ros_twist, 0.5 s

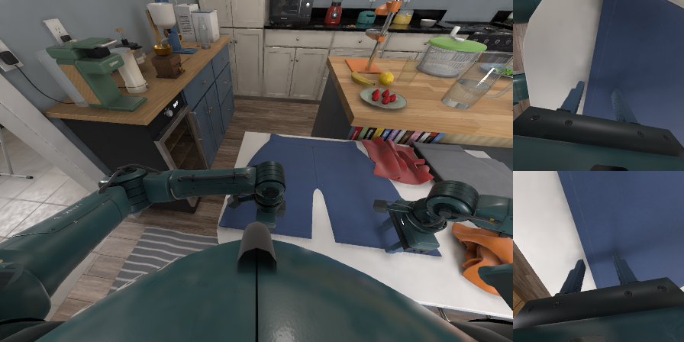R 282 -370 824, 1 0 -100, 99 -14 1, 50. L 329 -28 826, 0 0 -100, 99 -15 0, 50. Base. Head 0 49. Camera 107 0 1315, 66 0 -75, 0 -100 0

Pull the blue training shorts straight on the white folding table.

right_twist: {linear: {x: 0.001, y: -0.001, z: -0.017}, angular: {x: 0.00, y: 0.02, z: 0.00}}
right_gripper: {position: 0.050}
left_twist: {linear: {x: -0.001, y: 0.000, z: -0.017}, angular: {x: 0.00, y: 0.00, z: 0.00}}
left_gripper: {position: 0.050}
cmd_vel: {linear: {x: 0.000, y: 0.000}, angular: {z: 0.000}}
head: {pan: 0.00, tilt: 0.00}
